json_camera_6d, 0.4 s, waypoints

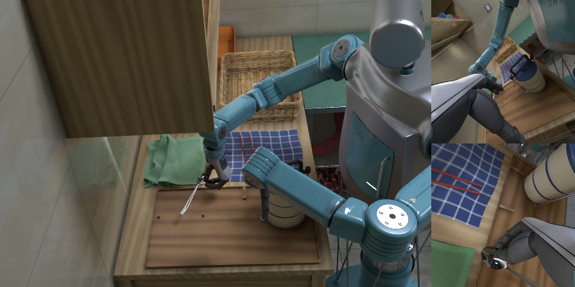R -23 120 1698, -51 50 71, 72 69 3, 0, tips 16 40 124, 22 51 125, 5 52 125. L 111 136 1326, 8 78 63, 16 61 -78, 96, tips 15 12 123, 21 -104 125, 4 -106 125. Base. Camera 1221, -7 -77 -63
{"right": {"position": [-0.023, 0.120, 1.698], "rotation": [0.473, -0.524, 0.708, 0.721, 0.692, 0.030], "gripper": 0.000, "thumb": [0.016, 0.040, 0.124], "index": [0.022, 0.051, 0.125], "middle": [0.005, 0.052, 0.125]}, "left": {"position": [0.111, 0.136, 1.326], "rotation": [0.985, -0.156, 0.074, 0.155, 0.612, -0.775], "gripper": 0.096, "thumb": [0.015, 0.012, 0.123], "index": [0.021, -0.104, 0.125], "middle": [0.004, -0.106, 0.125]}, "base": [0.000, 0.000, 0.000]}

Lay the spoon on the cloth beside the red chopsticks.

{"right": {"position": [-0.015, 0.110, 1.701], "rotation": [0.203, -0.580, 0.789, 0.754, 0.607, 0.252], "gripper": 0.000, "thumb": [0.017, 0.054, 0.119], "index": [0.021, 0.042, 0.121], "middle": [0.005, 0.047, 0.123]}, "left": {"position": [0.112, 0.136, 1.326], "rotation": [0.985, -0.156, 0.074, 0.155, 0.612, -0.776], "gripper": 0.096, "thumb": [0.015, 0.012, 0.123], "index": [0.021, -0.105, 0.124], "middle": [0.004, -0.106, 0.125]}, "base": [0.000, 0.000, 0.000]}
